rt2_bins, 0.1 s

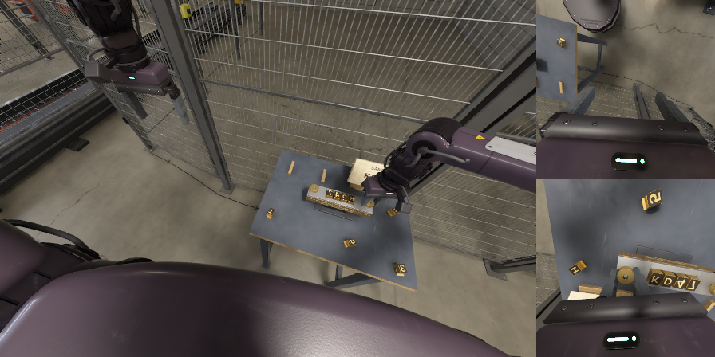R 460 -265 86, 0 0 -100, -14 99 0, 27. L 462 355 337, 0 0 -100, 0 100 0, 110. Base. Camera 127 15 624, 56 11 -82, 19 -98 0

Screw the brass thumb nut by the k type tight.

0 128 128 128 128 128 86 165 128 128 128 128 128 128 0 128 128 128
